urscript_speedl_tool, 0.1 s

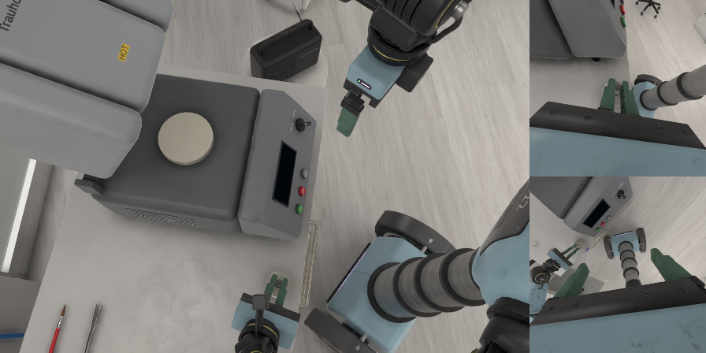R 144 524 292, 0 100 0, 62 0 78, 110. L 23 871 67, 26 64 72, 94 1 -34, 11. Camera 963, 0 95 32, 100 0 0

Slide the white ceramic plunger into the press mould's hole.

speedl(in_tool([0.000, 0.000, 0.000, 0.00, 0.00, 0.00]), a=5) # right
rq_move(0) # right
speedl(in_tool([-0.033, 0.003, 0.015, 0.00, 0.00, 0.00]), a=5) # left
rq_move(255) # left
